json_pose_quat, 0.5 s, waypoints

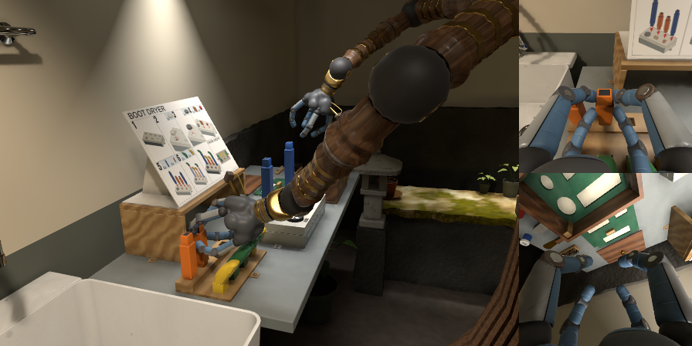R 680 -457 269, 51 -18 -84, 85 21 48, 70, tips 0 -45 178, 45 0 179, 0 44 179, -45 0 179. L 827 278 122, 91 -6 -42, 24 -72 64, 39, tips 0 26 177, 27 -4 177, 4 -32 177, -29 4 178. Base. Camera 416 1149 555, 27 -92 -28, -96 -27 -3
{"right": {"position": [0.680, -0.457, 0.269], "rotation": [0.266, 0.619, 0.732, 0.100], "gripper": 0.070, "thumb": [0.000, -0.045, 0.178], "index": [0.045, 0.000, 0.179], "middle": [0.000, 0.044, 0.179], "ring": [-0.045, 0.000, 0.179]}, "left": {"position": [0.827, 0.278, 0.122], "rotation": [0.225, 0.788, 0.295, 0.492], "gripper": 0.039, "thumb": [0.000, 0.026, 0.177], "index": [0.027, -0.004, 0.177], "middle": [0.004, -0.032, 0.177], "ring": [-0.029, 0.004, 0.178]}, "base": [0.000, 0.000, 0.000]}

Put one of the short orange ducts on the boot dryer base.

{"right": {"middle": [0.000, 0.045, 0.179]}, "left": {"position": [0.826, 0.277, 0.151], "gripper": 0.024, "thumb": [0.000, 0.017, 0.173], "index": [0.013, 0.005, 0.170], "middle": [-0.003, -0.018, 0.171], "ring": [-0.015, -0.005, 0.171]}}
